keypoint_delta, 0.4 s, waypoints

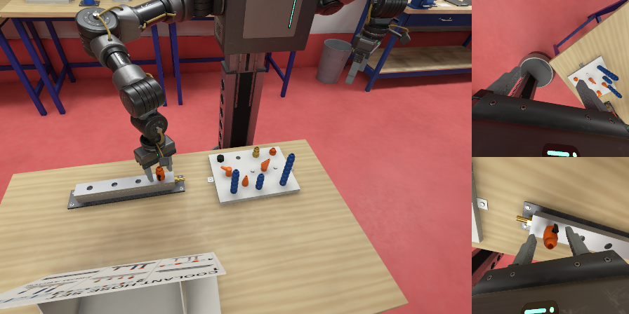R -195 652 538, 0 100 0, -72 0 -69, 58. L 430 391 792, 0 100 0, -60 0 -80, 110. Base. Camera 729, 6 72 69, 100 -8 0

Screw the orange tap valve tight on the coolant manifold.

R500500500434499523565499476 L500500500 B500500500
